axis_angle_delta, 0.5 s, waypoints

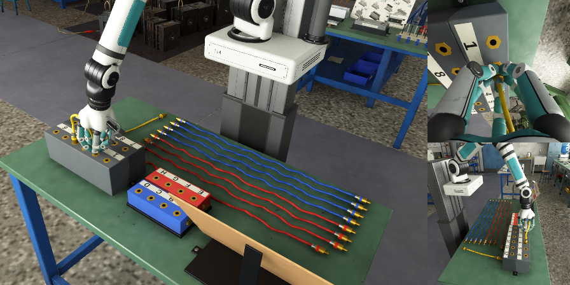R 585 -200 142, 9 -19 -98, 49 -85 21, 11, tips 0 -13 147, 11 -4 147, 9 10 147, -8 13 147, -14 -4 147. Base. Camera 1140 569 798, -69 -44 -57, -57 82 6

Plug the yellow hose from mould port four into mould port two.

position: -0.1 0.0 -1.5; rotation: 1.00 -0.02 0.00 0.5; gripper: 3.1; thumb: 0.0 2.9 -2.3; index: -3.8 1.3 -3.6; middle: -2.5 -3.3 -3.6; ring: 2.3 -3.4 -3.5; little: 3.8 1.1 -3.3
base: 0.0 0.0 0.0
